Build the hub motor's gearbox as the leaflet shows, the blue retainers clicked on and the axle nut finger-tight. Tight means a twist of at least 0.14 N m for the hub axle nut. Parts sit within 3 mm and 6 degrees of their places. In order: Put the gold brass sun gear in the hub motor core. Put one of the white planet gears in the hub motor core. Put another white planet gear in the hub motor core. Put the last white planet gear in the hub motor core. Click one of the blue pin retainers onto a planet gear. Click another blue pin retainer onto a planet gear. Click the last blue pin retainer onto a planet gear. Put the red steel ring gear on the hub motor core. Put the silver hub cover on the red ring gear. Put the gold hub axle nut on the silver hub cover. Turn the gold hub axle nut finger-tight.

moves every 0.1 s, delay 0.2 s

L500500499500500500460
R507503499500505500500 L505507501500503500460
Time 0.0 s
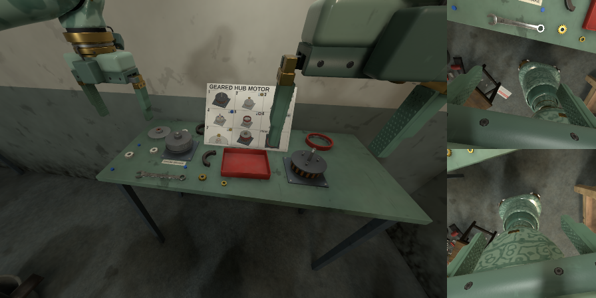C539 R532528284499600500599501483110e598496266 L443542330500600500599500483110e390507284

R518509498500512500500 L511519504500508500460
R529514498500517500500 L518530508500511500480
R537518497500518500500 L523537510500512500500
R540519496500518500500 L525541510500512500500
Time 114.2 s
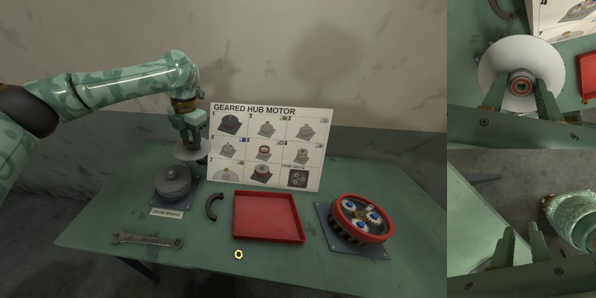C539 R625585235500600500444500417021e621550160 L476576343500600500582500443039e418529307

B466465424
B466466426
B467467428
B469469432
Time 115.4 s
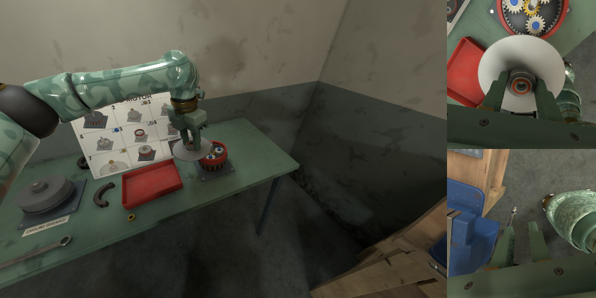C539 R625585235500600500444500417021e620550165 L476576343500600500582500443039e413529308

hold
hold
hold
hold
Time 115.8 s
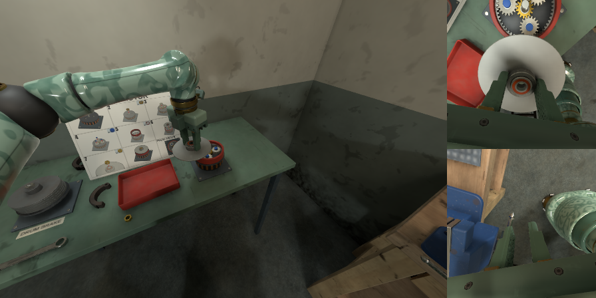C539 R625585235500600500444500417021e621550165 L476576343500600500582500443039e413529307

hold
L516501502
L534504505500499500500
L547506507
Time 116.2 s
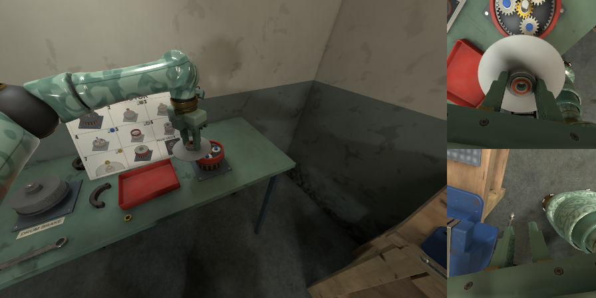C539 R625585235500600500444500417021e621550166 L478576343501600500582500443039e415529308

L550507507501499499500
L542509505501499499500
L530510504
L516507502
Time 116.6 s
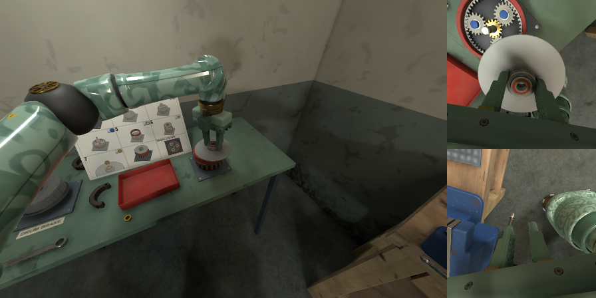C539 R625585235500600500444500417021e620550166 L497580346500600500583500444039e433530312

L505504501
hold
hold
hold
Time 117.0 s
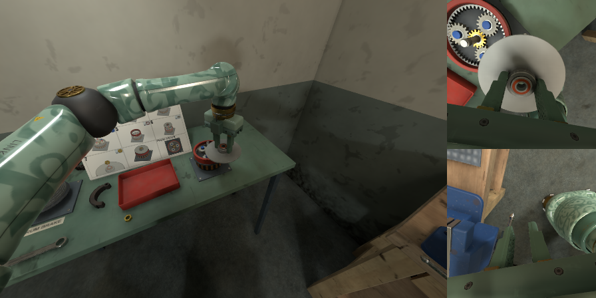C539 R625585235500600500444500417021e621550166 L501582347501600500583500444039e437532313

L490499511
L480500524
L473501532
L472501533
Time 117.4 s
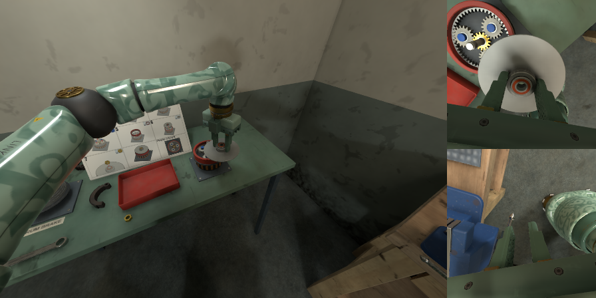C539 R625585235500600500444500417021e620550166 L497582352501600500583499444039e436533313

L475500529500500500500
L481502523
L489510513500500501500
L496518504
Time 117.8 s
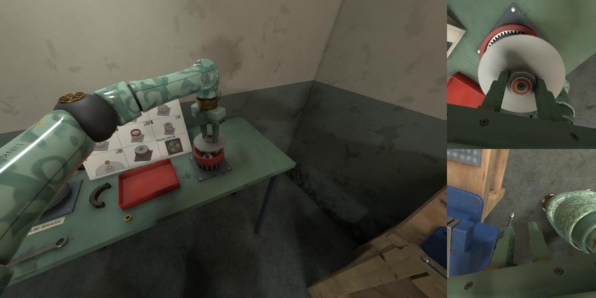C539 R625585235500600500444500417021e621550166 L487583364502600499583498444039e436535313

L500517500
L500512499
L500508499
L500507499
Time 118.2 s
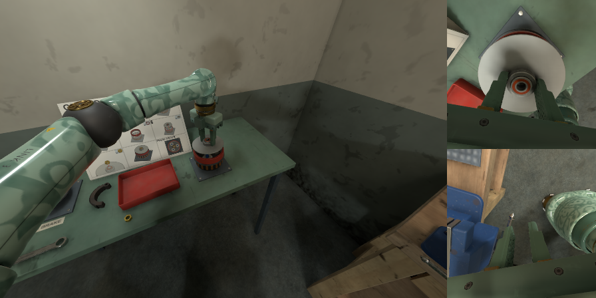C539 R625585235500600500444500417021e621550165 L486590366500600499583499444039e436539313

L500504499
hold
hold
L500499499
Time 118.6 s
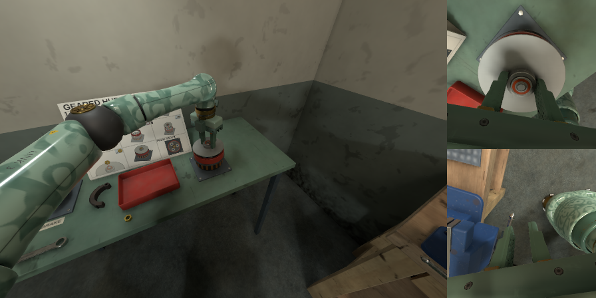C539 R625585235500600500444500417021e621550165 L486593366501600500583499444039e436540313

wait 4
L501501498500500498500
L501504498499500497500
L501506498
L501506498
L500505498500500501500
L500505498500500502500
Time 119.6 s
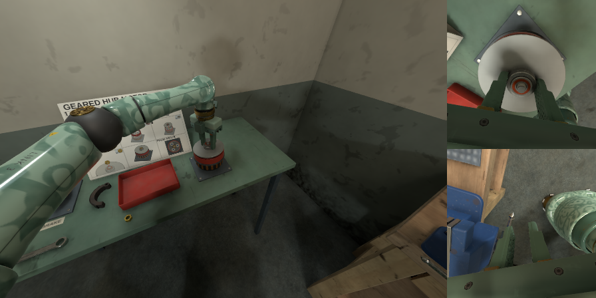C539 R625585235500600500444500417021e621550165 L487594366503600499583497444039e436542313

L500503498500500502500
hold
hold
L501502498500500499513
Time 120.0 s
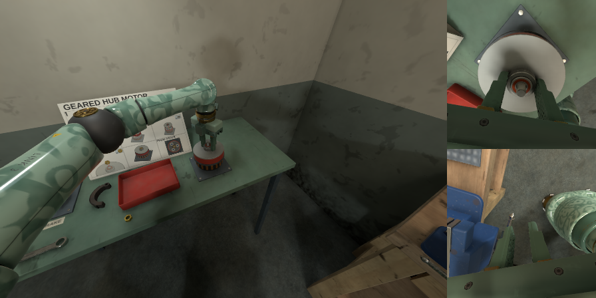C539 R625585235500600500444500417021e621550166 L486596366500600500583500444039e436542313

hold
hold
L499500500
hold
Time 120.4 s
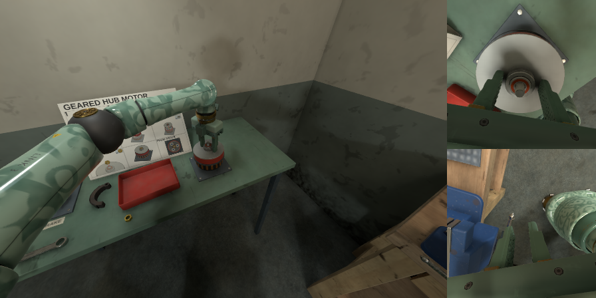C539 R625585235500600500444500417021e621550166 L487596365501600500583499444052e436542313

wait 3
L499500500
hold
hold
L499489500
L498478499500499500500
L491474491500494500500
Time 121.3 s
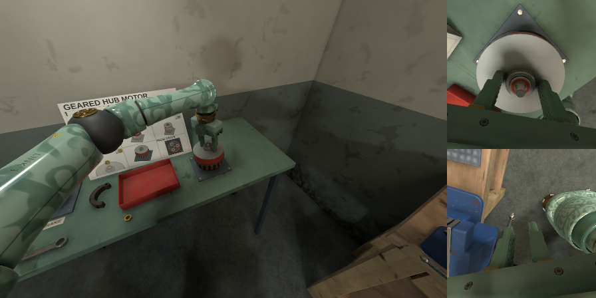C539 R625585235500600500444500417021e621550166 L486596366501600500583499444052e436542313

L481479480500488500500
L472493471499484500500
L466506466499483500500
L464513463499482500500
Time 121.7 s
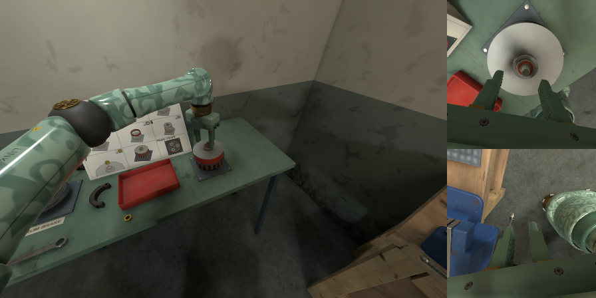C539 R625585235500600500444500417021e620550166 L481587360501600501589499454052e424536311

L465514462499481500500
L464514462499481500500
L464513462499482500500
L464513462499482500500
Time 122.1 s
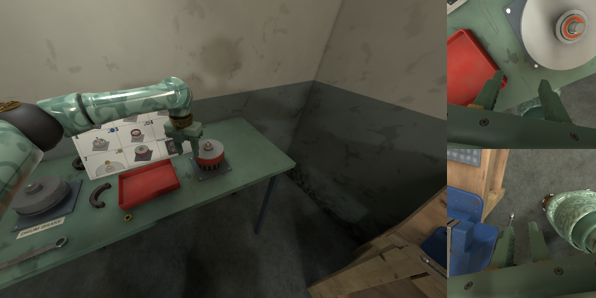C539 R625585235500600500444500417021e621550166 L466592345501600500598499480052e403537303

L464514462499481500500
L464514462499481500500
L465513462499482501500
L465513463499482501500
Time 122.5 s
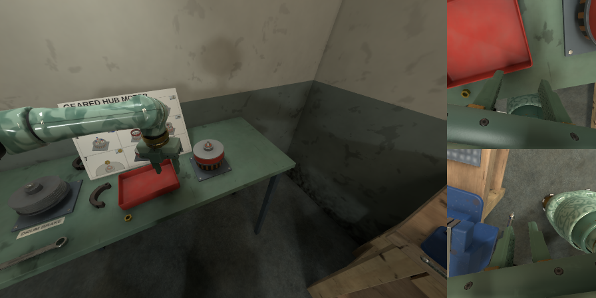C539 R625585235500600500444500417021e621550166 L451598330501600500600499506052e386538291

L464514463500481500500
L464514463500481500500
L467514464499482500500
L475513472499484500500
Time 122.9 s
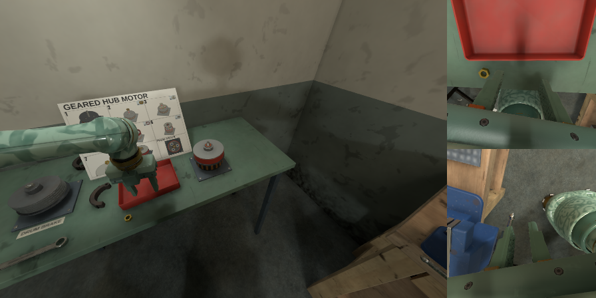C539 R625585235500600500444500417021e621550166 L436603314500600501594499533052e373541273

L482513481499486501500
L490509490500492501500
L497505497500497500500
L500502500
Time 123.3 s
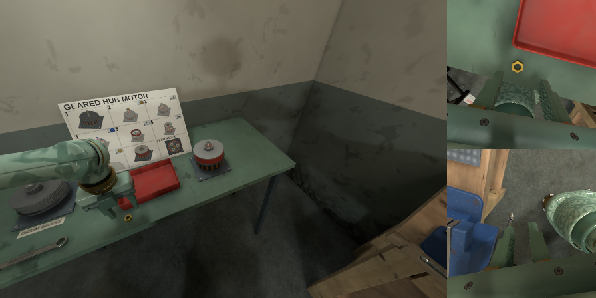C539 R625585235500600500444500417021e621550166 L426609304500600500585500553052e367543262

hold
hold
hold
hold
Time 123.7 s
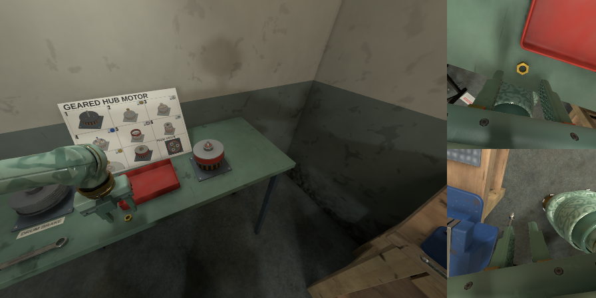C539 R625585235500600500444500417021e621550166 L426610304500600500584500554052e367543262

hold
hold
L501499500
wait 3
L498507501500494500486
L497514503500488500500
L498518502500488500500
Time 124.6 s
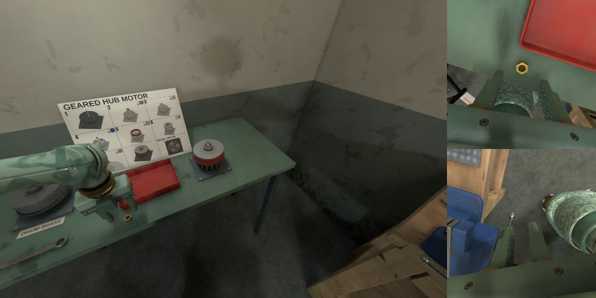C539 R625585235500600500444500417021e621550166 L426610304500600500584500555052e368543262

L499518501500491500500
L499514500500495500500
L500508500
L500503500
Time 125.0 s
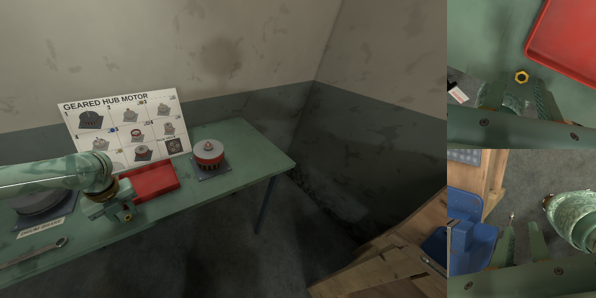C539 R625585235500600500444500417021e621550166 L425618305500600500574500567038e368544264

L500501500
hold
hold
L500500500500500500462
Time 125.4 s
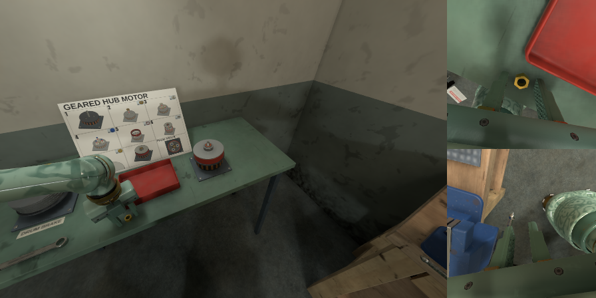C539 R625585235500600500444500417021e621550166 L425619305500600500574500567038e368545264

hold
hold
L500499499
hold
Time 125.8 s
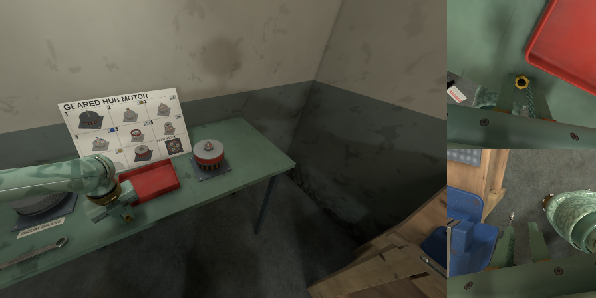C539 R625585235500600500444500417021e621550166 L425619305500600500574500567018e368545264

hold
L500500500
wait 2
L501488500500498500500
L503476502500496500500
L513467507500494500500
L524464513500492500500
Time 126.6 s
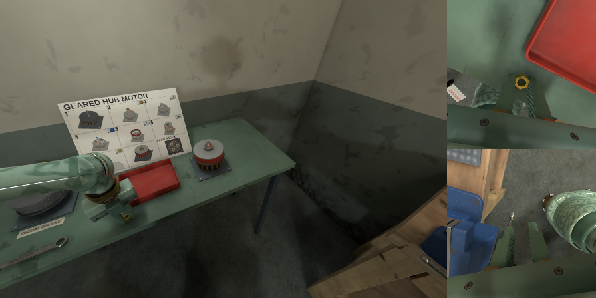C539 R625585235500600500444500417021e621550166 L426614305500600500572500570018e368544263

L535469520500490500500
L542477523500490500500e528486547
L544482525500490500500
L544482526500490500500
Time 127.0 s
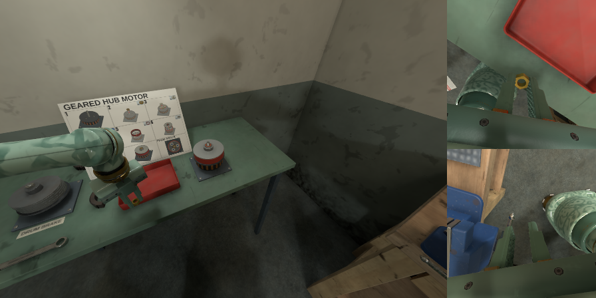C539 R625585235500600500444500417021e621550166 L439602312500600500562500579018e376540278

L542482528500490499500
L541482530501490499500
L538482533501490499500
L536482535501490500500
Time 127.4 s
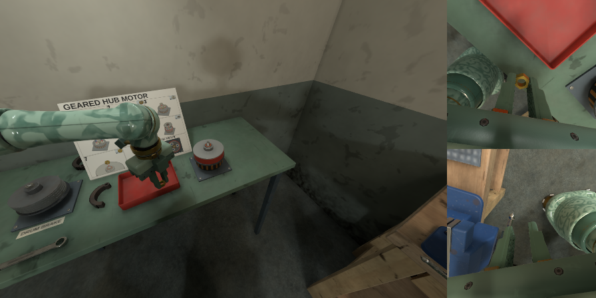C539 R625585235500600500444500417021e621550166 L457594324500600499549501587018e391533295

L533482538500490500500
L531482541501490499500
L528482543501490499500
L525482544501490500500
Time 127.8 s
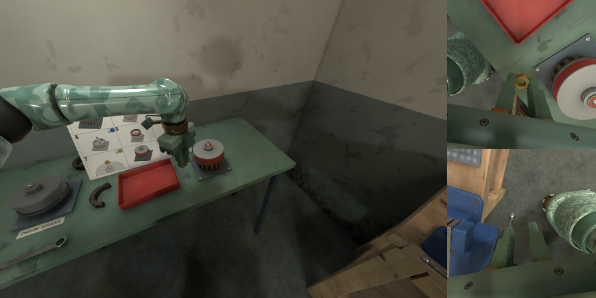C539 R625585235500600500444500417021e621550166 L472586340500600499536501593018e409528305

L524483545501490500500
L523485544501490500500
L518491536501491500500
L513497526502491500500
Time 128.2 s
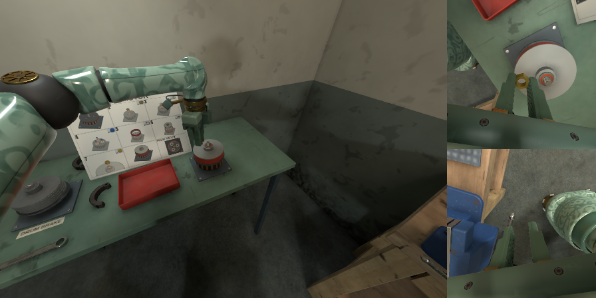C539 R625585235500600500444500417021e621550166 L483579358501600498521502598018e429525311

L506501514502487500500
L500503505501484500500
L498502501500484500500e502492498
L499501500500485500500e505481495
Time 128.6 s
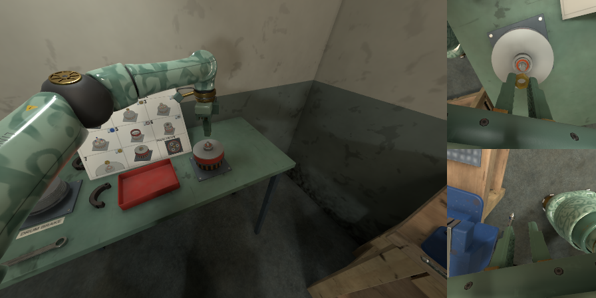C539 R625585235500600500444500417021e621550166 L487579366501600499503501600018e438526312

L499499500500487500500e508475493
L499499500500489500500e509479494
L499499501500493500500
hold
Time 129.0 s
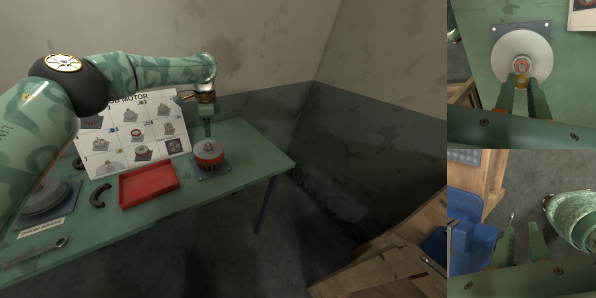C539 R625585235500600500444500417021e621550166 L487579366501600499483501599018e442517310

hold
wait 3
L499500499
hold
hold
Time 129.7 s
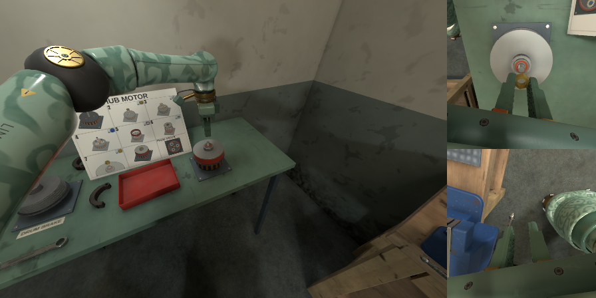C539 R625585235500600500444500417021e621550166 L487579366501600499481501598018e442517309

L500499499
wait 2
L499510499
L499519499
L499521500
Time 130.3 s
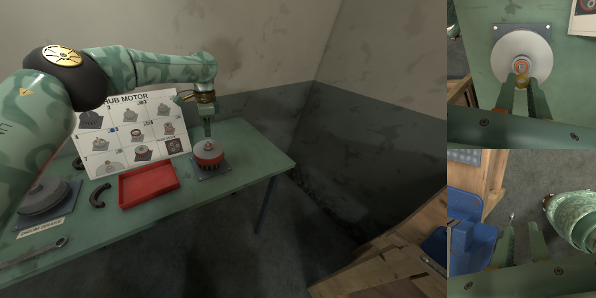C539 R625585235500600500444500417021e621550166 L487580366501600499481501598018e441517310

L500516500501500499500
L500512499
L499508499
hold
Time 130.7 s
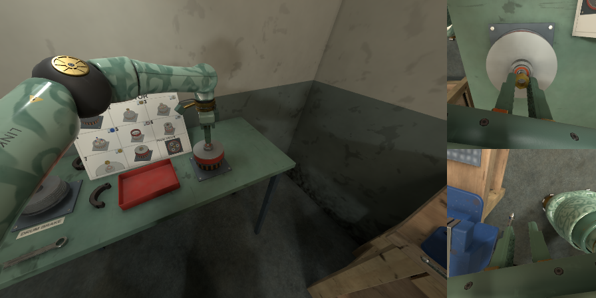C539 R625585235500600500444500417021e621550166 L487588366501600500481500598018e440520310

L500501500
hold
hold
hold
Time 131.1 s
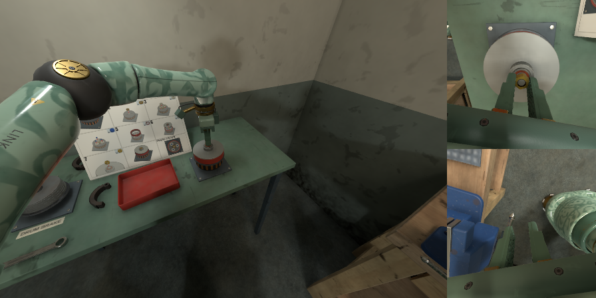C539 R625585235500600500444500417021e621550165 L487589366502600500481500598018e440521311

hold
hold
L501499499
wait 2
L500500499
L500502499500504500500
L501502499500523500500
L501502498500543500500e497507502
L501502498500554500500
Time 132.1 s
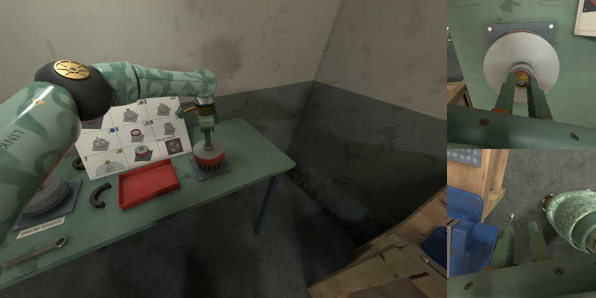C539 R625585235500600500444500417021e621550166 L487590366501600500494500600018e440522311

L501502498500557500500
L501502498500557500500
L501502498499556500500
L501502498499556500500e497511501
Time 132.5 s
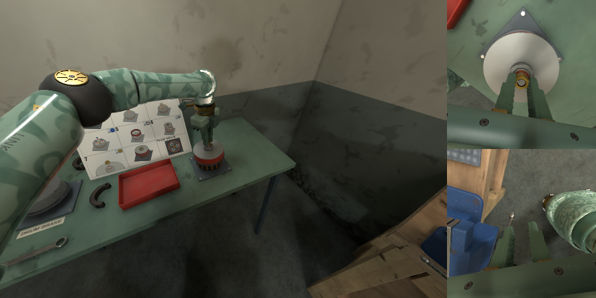C539 R625585235500600500444500417021e621550166 L487590366501600500568499573018e438526312

L501502498499557500500
L500502498499558500500
L500502498499557499500
L500502498499556500500
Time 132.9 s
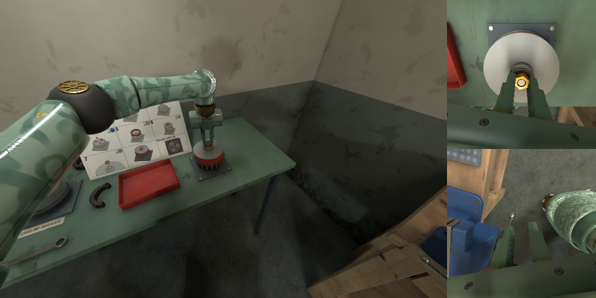C539 R625585235500600500444500417021e621550166 L486589366501600500600499500018e437531312

L500502498499557500500e500510501
L501502498499557500500
L501502498500557500500
L501502498499557499500
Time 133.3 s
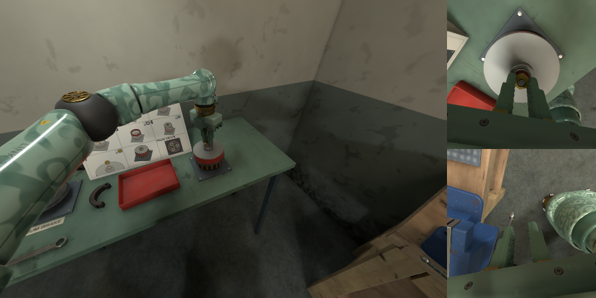C539 R625585235500600500444500417021e621550166 L486590366501600500568500427018e436535313

L500502498499557500500
L500502498500556500500
L501502498500556500500
L501502499499557500500
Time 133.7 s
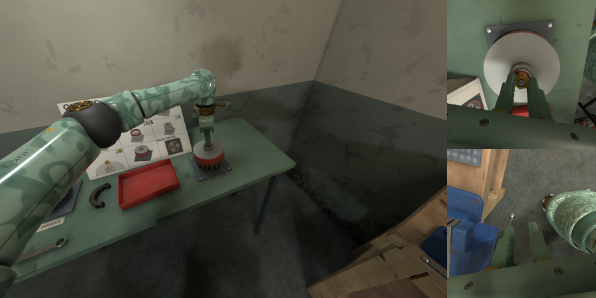C539 R625585235500600500444500417021e621550165 L486590366501600500493500400018e436540313

L501502499499557500500e503508500
L501502499500557500500
L501502499500557499500
L501502499499557500500
